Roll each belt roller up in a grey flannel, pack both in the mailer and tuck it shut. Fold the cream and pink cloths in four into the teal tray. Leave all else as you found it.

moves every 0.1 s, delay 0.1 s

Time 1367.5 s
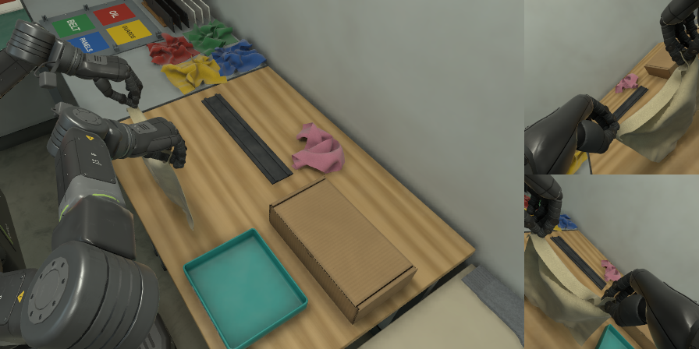C549 R452648389513598515566480572000t517549621i527555626m504552625r487548622l472550610e460594291 L424648432520598506407521469000t516450620i523445624m504448623r488449622l473447610e354642481

hold
hold
hold
hold
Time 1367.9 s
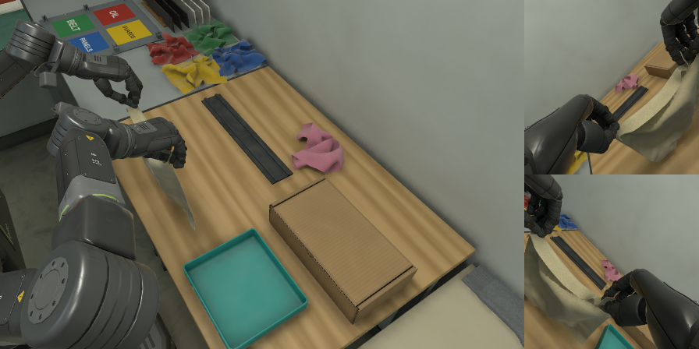C549 R452648389513598515566480572000t517549621i527555626m504552625r487548622l472550610e460594291 L424648432520598506407521469000t516450620i523445624m504448623r488449622l473447610e354642481

hold
hold
hold
hold
hold
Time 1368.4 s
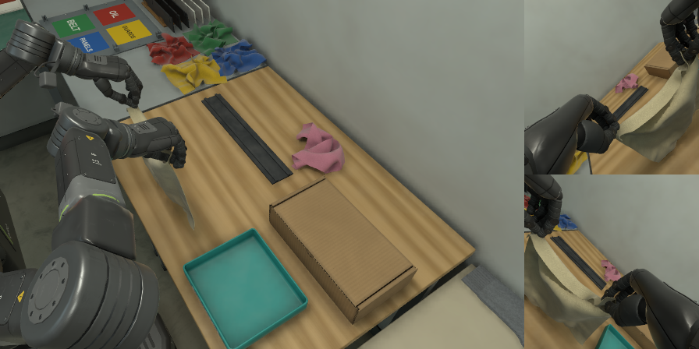C549 R452648389513598515566480572000t517549621i527555626m504552625r487548622l472550610e460594291 L424648432520598506407521469000t516450620i523445624m504448623r488449622l473447610e354642481

hold
hold
hold
hold
